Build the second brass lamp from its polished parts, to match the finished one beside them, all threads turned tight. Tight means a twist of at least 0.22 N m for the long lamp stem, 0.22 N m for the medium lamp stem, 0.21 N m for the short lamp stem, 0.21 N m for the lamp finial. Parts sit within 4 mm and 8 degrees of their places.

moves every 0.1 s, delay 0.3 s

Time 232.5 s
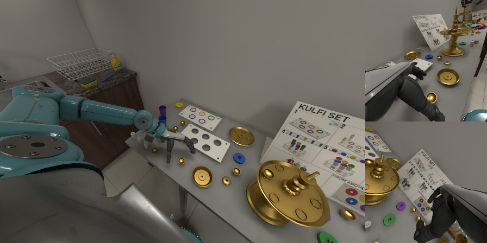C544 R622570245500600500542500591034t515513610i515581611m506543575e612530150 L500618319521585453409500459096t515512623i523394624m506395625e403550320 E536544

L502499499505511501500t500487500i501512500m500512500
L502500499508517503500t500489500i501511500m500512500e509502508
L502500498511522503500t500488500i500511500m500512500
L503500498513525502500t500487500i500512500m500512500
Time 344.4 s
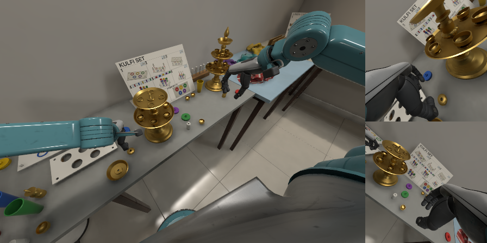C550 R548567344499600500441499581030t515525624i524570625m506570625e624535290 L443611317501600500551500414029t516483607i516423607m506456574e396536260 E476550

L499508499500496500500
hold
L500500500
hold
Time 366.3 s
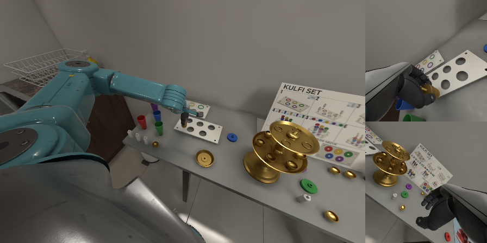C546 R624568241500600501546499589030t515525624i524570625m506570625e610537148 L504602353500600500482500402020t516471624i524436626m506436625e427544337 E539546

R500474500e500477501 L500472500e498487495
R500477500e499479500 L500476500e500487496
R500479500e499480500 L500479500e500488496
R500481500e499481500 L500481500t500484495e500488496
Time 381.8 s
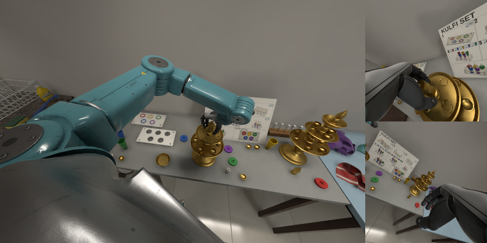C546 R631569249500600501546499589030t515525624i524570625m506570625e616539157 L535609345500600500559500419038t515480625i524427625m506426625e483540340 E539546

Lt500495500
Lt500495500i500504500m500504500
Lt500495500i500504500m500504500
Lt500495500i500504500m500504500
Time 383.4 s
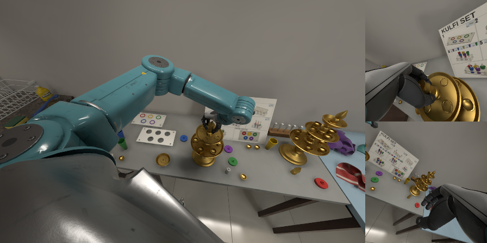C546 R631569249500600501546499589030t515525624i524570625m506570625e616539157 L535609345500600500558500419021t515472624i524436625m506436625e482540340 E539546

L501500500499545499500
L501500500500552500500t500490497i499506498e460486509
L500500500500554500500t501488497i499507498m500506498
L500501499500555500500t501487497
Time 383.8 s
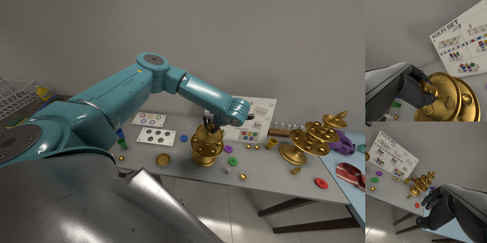C546 R631569249500600501546499589030t515525624i524570625m506570625e616539157 L535609346500600500525500403021t515472624i524436625m506437625e473537342 E539546

L500500499499555500500t501486497i499508498m499507498e453492501
L500500499499555500500
Re500500500 L500501498499554500500e474486497
L500501498499546500500e489480497
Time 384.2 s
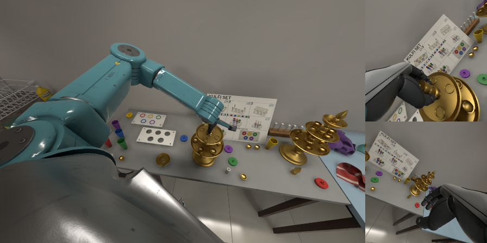C546 R631569249500600501546499589030t515525624i524570625m506570625e616539157 L535609345499600500439500421020t515472624i524436625m506437625e454533344 E539546

Re500500500 L500501498499534500500
L499501498500525500500e508483498
L499501499500522500500e506492499
L500501500499522500500e499507501
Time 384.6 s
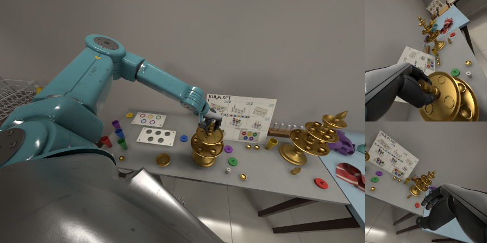C546 R631570249500600501546499589030t515525624i524570625m506570625e616539156 L535610345499600500404499471020t515471624i524436625m506436625e448528343 E539546

L500501499499525501500e493528504
L500501499500529501500e494538503
L499501499500532500500e500537502
L499501499500535500500
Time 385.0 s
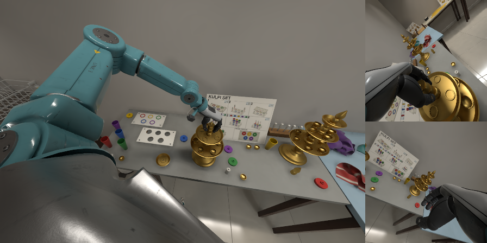C546 R631569249500600501546499589030t515525624i524570625m506570625e616539157 L535609346500600500401500510020t515472624i524436625m505437625e448529343 E539546

L499501499500543500500
L499501500500551500500
L499501500500555500500
L499501499500556501500
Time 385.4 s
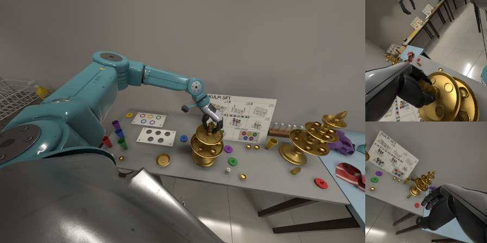C546 R631569249500600501546499589030t515525624i524570625m506570625e616539157 L535609346500600500420500560020t515472624i524436625m505437625e452542344 E539546

L499501500501556501500
L499501500501553501500e553497486
L499501500501547501500
L499500500501537501500t502486496i498508497m501505498
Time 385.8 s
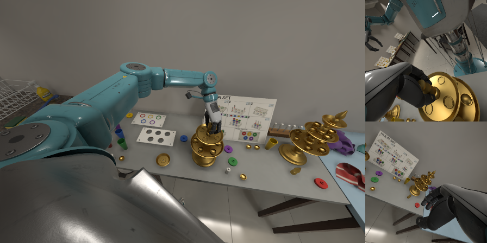C546 R631569249500600501546499589030t515525624i524570625m506570625e616539157 L535609345501600499479501598020t515472624i524437625m505437625e474547342 E539546

L499500500501520501500
hold
hold
hold
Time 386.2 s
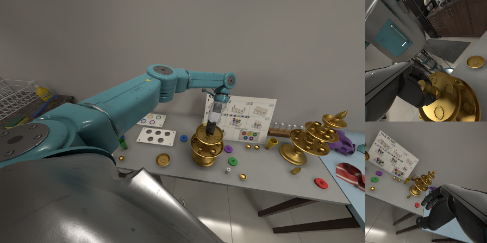C546 R631569249500600501546499589030t515525624i524570625m506570625e616539157 L535609345500600499540501592020t516473624i524437625m506438625e488546337 E539546

Lt500490498i499505499m500503499
Lt500498500i500501500m500501500
Lt500501500i500499500m500499500
Lt500501500i500499500m500498500
Lt500501500i500498500m500498500
Lt500502500i500497500m500497500
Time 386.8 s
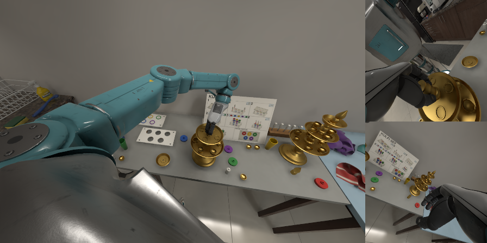C546 R631569249500600501546499589030t515525624i524570625m506570625e616539157 L535609345500600499541501591023t516475625i524436625m507437625e488546337 E539546

Lt500506500i500493500m500492500
Li500492500m500491500
Lt500503500
hold
hold
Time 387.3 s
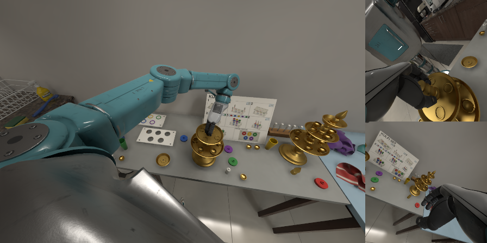C546 R631569249500600501546499589030t515525624i524570625m506570625e616539157 L535609345500600500541500591037t515480625i524428625m507428625e488546337 E539546

hold
L500500500500498500500
L500500500500493500500
L500501500500486500500e488497504
L500501500500474500500
L500500500500463500500
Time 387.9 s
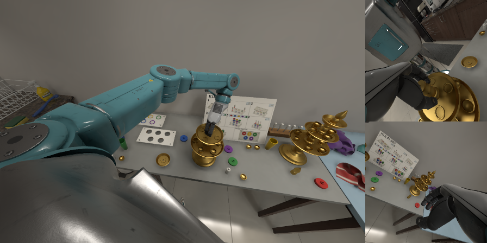C546 R631569249500600501546499589030t515525624i524570625m506570625e616539157 L535609345500600500536500593039t515481625i524427625m507426625e487546337 E539546

L499499500500454499500e455498515
L499499500500450499500
L500499500500448499500
L501500500500447499500e448492504
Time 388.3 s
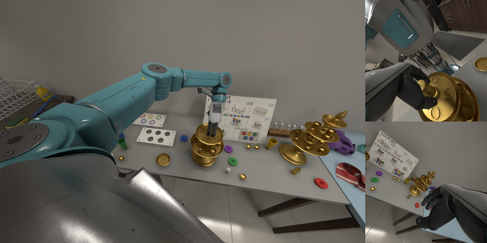C546 R631569249500600501546499589030t515525624i524570625m506570625e616539157 L535609345499600501496499600039t515481625i524427625m507426625e474545342 E539546

L500500500499447499500
L500499500499450499500e463483499
L500499500500459499500e478479499
Re501499500 L501499499500467499500
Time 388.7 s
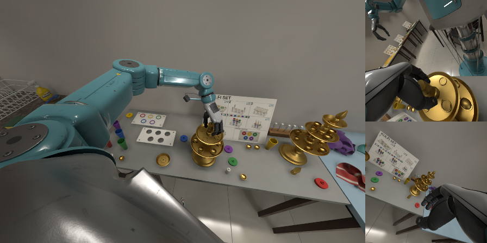C546 R631569249500600501546499589030t515525624i524570625m506570625e616539157 L535610345499600501427499568039t515481625i524427625m507426625e453542344 E539546

L500500499500471499500
L500499499500472499500e498484499
Re500500500 L500501499499472500500e496498499
L501500500499472500500e494512499
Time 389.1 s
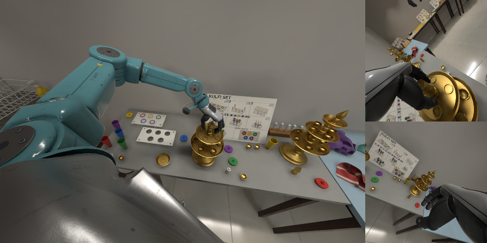C546 R631569249500600501546499589030t515525624i524570625m506570625e616539157 L535609345499600500401499517039t515481625i524427625m507426625e446532343 E539546

L501500501500472500500e493523500
L500500501501465500500
L500500501501456500500
L501499501501450499500
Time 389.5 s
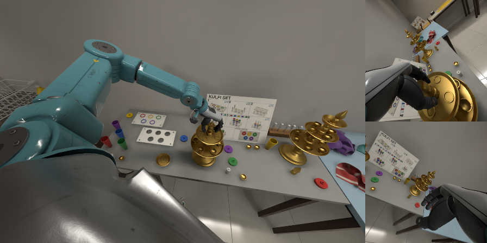C546 R631569249500600501546499589030t515525624i524570625m506570625e616539157 L535610345499600499404499471039t515481625i524427625m507426625e444536343 E539546

L501499501500448499500
L501500500500447500500
L501500500500447501500e550507498
L500500500500447501500e550503495
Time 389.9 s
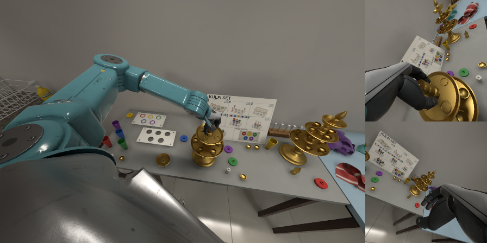C546 R631569249500600501546499589030t515525624i524570625m506570625e616539157 L535610345501600499446500416039t515481625i524427625m507426625e452543344 E539546

L500500500500448501500e547503492
L500500499500452501500e542496491
L500501499500458502500e538490490
L500499500501473502500e524489493
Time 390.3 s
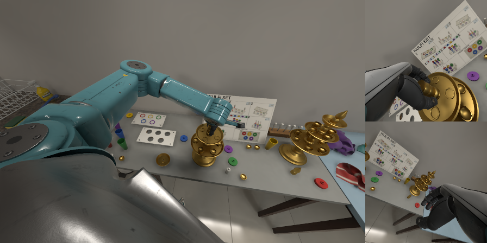C546 R631569249500600501546499589030t515525624i524570625m506570625e616539157 L535609346501600499521499402039t515481625i524427625m507426625e472545342 E539546

L500499500500489501500
hold
L499501500500500500500
L500501500
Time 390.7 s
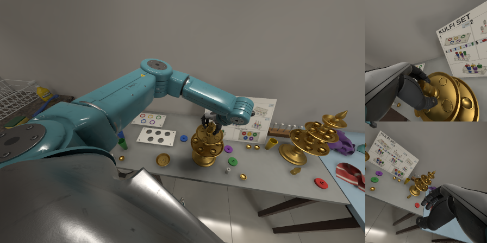C546 R631569249500600501546499589030t515525624i524570625m506570625e616539157 L535609346500600500558500419039t515481625i524427625m507426625e482542340 E539546

Lt500496500i500501500m500501500
Lt500492500i500505500m500505500
hold
Lt500494500i500505500m500505500
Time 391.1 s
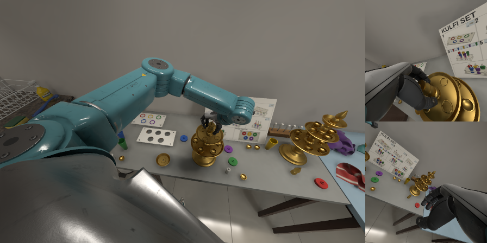C546 R631569249500600501546499589030t515525624i524570625m506570625e616539157 L535609346500600500559500419039t515480625i524427625m507426625e482542340 E539546

Lt500495500i500505500m500505500
Lt500500499i500505500m500505500
Li500505500m500505500
Lt500498499i500501500m500501500
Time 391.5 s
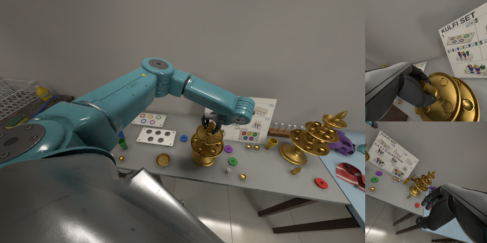C546 R631569249500600501546499589030t515525624i524570625m506570625e616539157 L535609346500600500559500419026t515473625i524432625m507432625e482542340 E539546

Lt500490498i500502499m500502499
Lt501484497i499504499m500504498
Lt501482495i499506498m499507497
Li499507498
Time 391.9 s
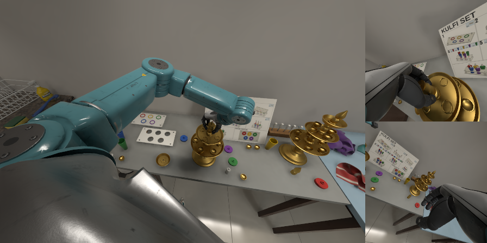C546 R631569249500600501546499589030t515525624i524570625m506570625e616539157 L535609346500600500559500419022t515473624i524436625m507435626e482542340 E539546

L499500501500502500500i499508498m500508497
L499500500500510500500
L499500500500520500500i499507498
L500500501500533500500e479489507
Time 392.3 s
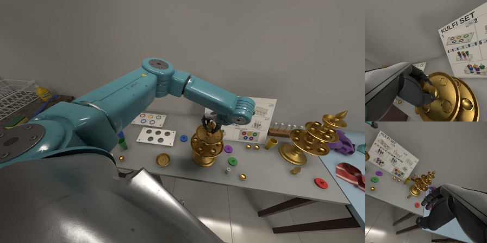C546 R631569249500600501546499589030t515525624i524570625m506570625e616539157 L535609345500600500556500417019t515470624i524436625m506436625e482542340 E539546

L500500501500546500500
L500500500500553500500e459487509
L500500500500555500500
L500500500499555500500e452491504
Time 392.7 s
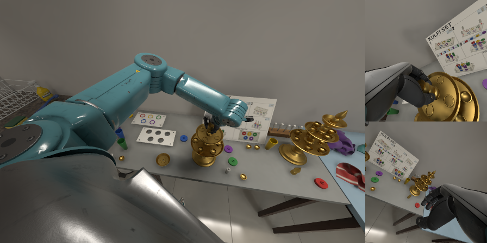C546 R631569249500600501546499589030t515525624i524570625m506570625e616539157 L535609346500600500514500401020t516471624i524436625m507436625e473538343 E539546

L500500500499555500500
L500500500499555499500e460492498
Re501497499 L500500499499554499500e473484497
L500500499500546499500
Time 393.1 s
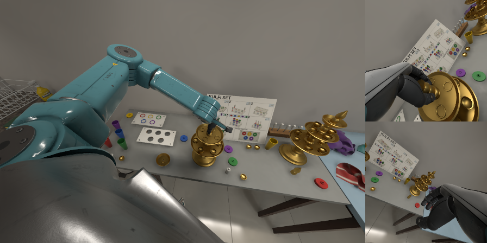C546 R631569249500600501546499589030t515525624i524570625m506570625e616539157 L535609345499600500430499428019t516470624i524436625m507436625e454534344 E539546

L500500499500533499500e501480497
Re500503501 L500500499499525500500
L500500500500523500500e506490499
L501500500500523500500e497511502
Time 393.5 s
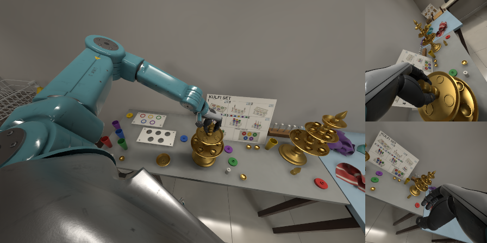C546 R631568249500600501546499589030t515525624i524570625m506570625e616539157 L535609345500600500403500477019t515470624i524436625m507435625e448526343 E539546

Re500499501 L501500500500526500500e492530503
L501500500500529500500e495538503
L500500500500531500500
L500500500500536500500
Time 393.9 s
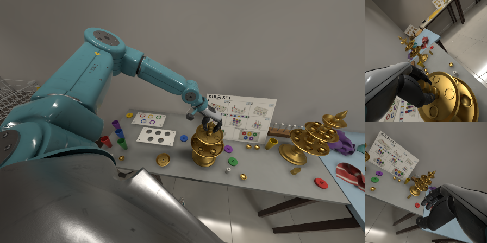C546 R631569249500600501546499589030t515525624i524570625m506570625e616539157 L535610346500600500401500512019t515470624i524436625m507436625e448530344 E539546

L500500499500545500500
L500500499500552500500
L500500499500555500500
L500500499500556500500e556505493
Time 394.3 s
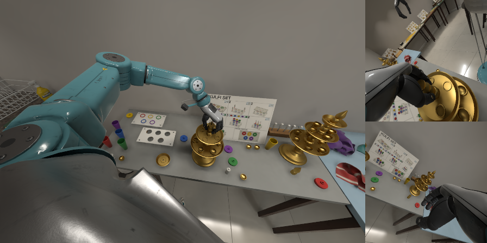C546 R631569249500600501546499589030t515525624i524570625m506570625e616539157 L535610346500600500428500569019t516470624i524436625m507436625e453542344 E539546

L500500499501556500500
L500500499501553501500
L500500499501546501500
L500500499501535501500
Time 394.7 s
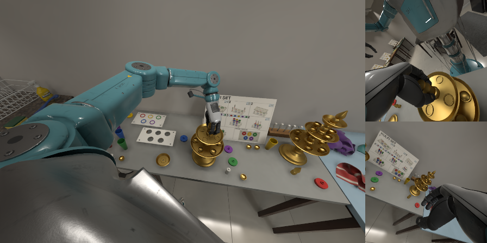C546 R631569249500600501546499589030t515525624i524570625m506570625e616539157 L535610345501600499491501600019t516470624i524436625m507436625e475546342 E539546

L499499499501518501500
hold
L499500500501501501500
Le502495500
